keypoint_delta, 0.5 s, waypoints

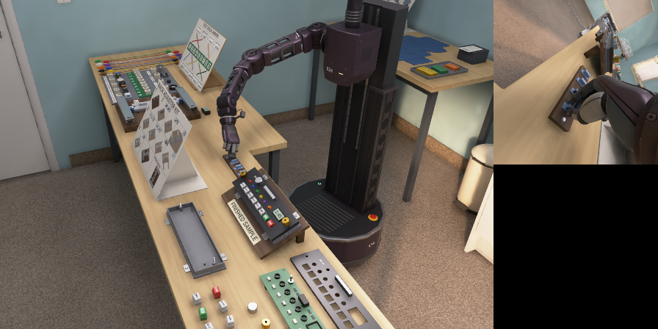R -66 919 1461, -20 98 -8, 40 1 -92, 3, tips 13 32 104, 19 47 106, 4 48 105, -8 34 48, -17 32 45. Base. Camera 1707, 0 55 83, 100 0 0

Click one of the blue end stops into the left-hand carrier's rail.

R500489500501499495498499504t503522490i498489496m500491496r500500499l500500500 B500500500
